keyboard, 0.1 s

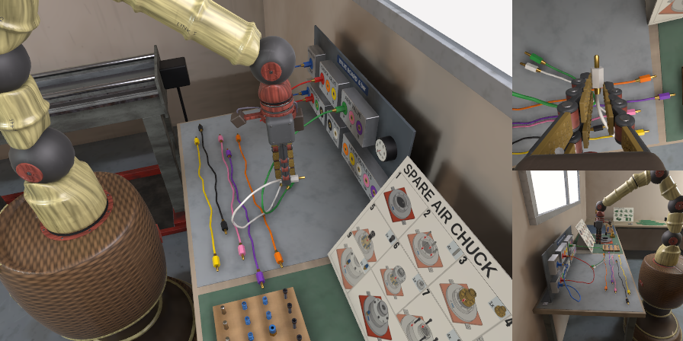R 15 569 620, 5 100 2, 5 2 -100, 13. Base. Camera 1506, -6 66 75, 100 9 0

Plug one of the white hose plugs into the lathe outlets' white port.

> d16 f4 w14 k1 q3 x13
